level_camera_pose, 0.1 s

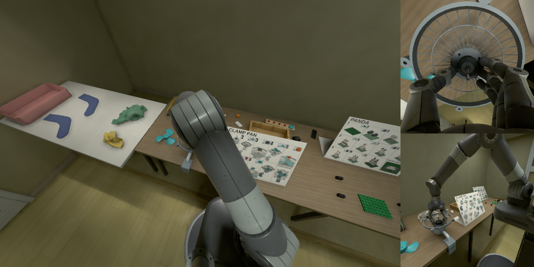R -54 735 514, 0 100 0, 56 0 -83, 49, tips 0 -37 176, 30 35 178, 0 35 178, -30 35 178. Base. Camera 851, 0 79 61, 100 0 0
R486684378500600500556500417049t500500500i500500500m500500500r500500500 B500500500

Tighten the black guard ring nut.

R486684378500600500556500417040t500505500i500495500m500494500r500494500
